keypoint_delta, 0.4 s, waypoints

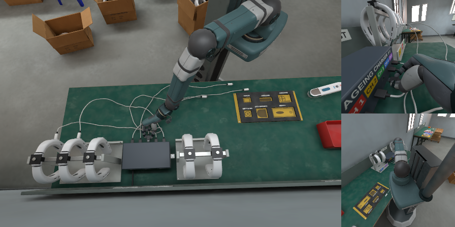R -154 952 201, -11 69 -72, -99 -6 10, 5, tips 16 33 124, 16 61 126, 7 45 63. Base. Camera 989, -3 94 33, 100 3 0

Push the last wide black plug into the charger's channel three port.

R502502498492495495503496495t501509497i502490497m500500500 B500500501
